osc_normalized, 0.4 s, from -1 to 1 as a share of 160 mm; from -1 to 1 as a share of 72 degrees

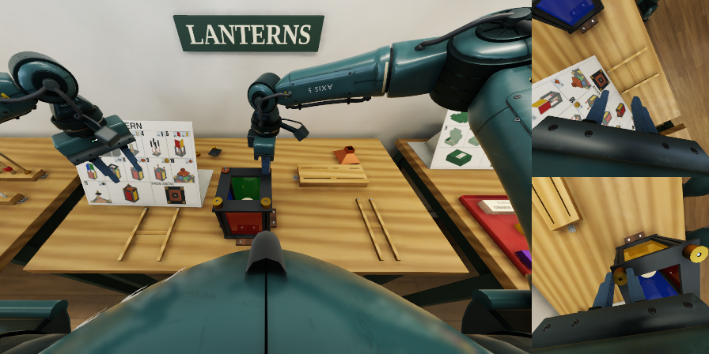R 471 -1 201, 0 0 -100, -99 11 0, 22. L 400 339 253, -1 0 -100, -72 70 0, 40. Base. Head 0 49. Camera 108 0 566, 66 0 -75, 0 -100 0

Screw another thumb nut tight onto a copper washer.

[0.000, 0.000, 0.000, -0.002, -0.001, 0.393, 0.38, 0.000, 0.000, 0.000, 0.000, 0.000, 0.000, 0.27, 0.000, 0.000, 0.000, 0.000, 0.000]
